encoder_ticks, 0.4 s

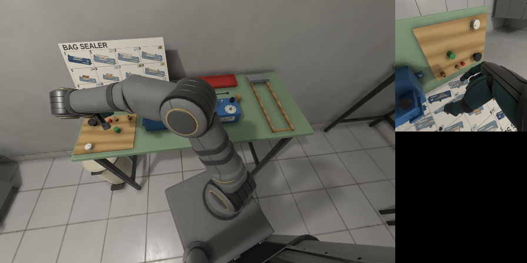R joints -19 24 32 87 -53 61 -23, 486 247 924, 48 -69 -54, 36 71 -60, 38, tips 13 4 105, 13 74 105, 6 37 62. Torso joints 415. Base. Head -25 57. Camera 3 130 1374, 49 -23 -84, -42 -91 0
1827,2326,2412,3043,1450,2737,1784,38,13,4,105,13,74,105,6,37,62,415,0,0,2048,1764,2697

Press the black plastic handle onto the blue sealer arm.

1802,2432,2391,2905,1486,2719,1935,39,13,4,105,13,74,105,6,37,62,415,0,0,2048,1764,2697
